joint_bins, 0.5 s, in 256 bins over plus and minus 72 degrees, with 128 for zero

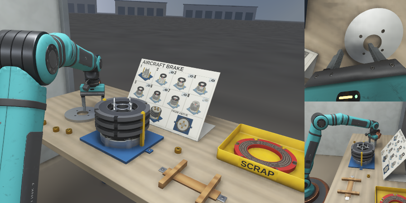R joints -11 21 86 0 73 -9, 838 153 35, 0 0 -100, -35 94 0, 77. Camera -147 -336 482, 92 18 -35, 21 -98 4

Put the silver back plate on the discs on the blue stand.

128 129 130 128 126 128 177
